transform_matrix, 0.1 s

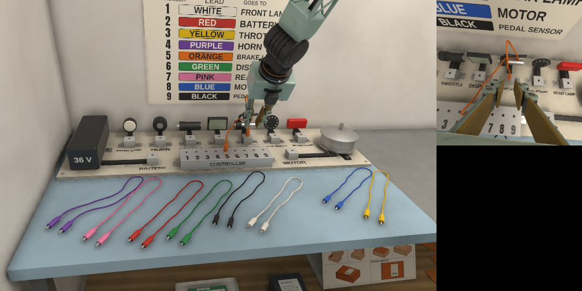R 827 471 970, 51 2 -86, -3 -100 -4, 26. Base. Camera -120 771 1414, 86 -17 -49, -16 -99 6
matrix: 0.862 -0.034 0.506 0.827 -0.048 -0.999 0.015 0.471 0.505 -0.037 -0.862 0.970; gripper: 0.026
base: 0.000 0.000 0.000

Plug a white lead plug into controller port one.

matrix: 0.891 -0.063 0.450 0.819 -0.083 -0.996 0.025 0.471 0.446 -0.060 -0.893 0.984
